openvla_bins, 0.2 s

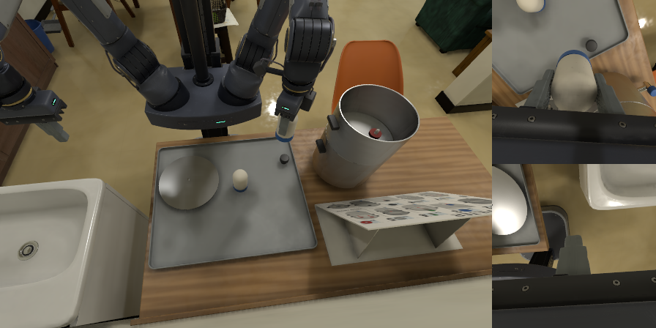R -451 -68 552, -1 50 86, -99 10 -6, 0. L 109 -109 599, -1 50 86, 46 -77 45, 49. Base. Camera 735, 1 -51 -86

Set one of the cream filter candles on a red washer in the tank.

128 128 128 128 128 128 0 149 109 104 128 94 71 98 128 128 128
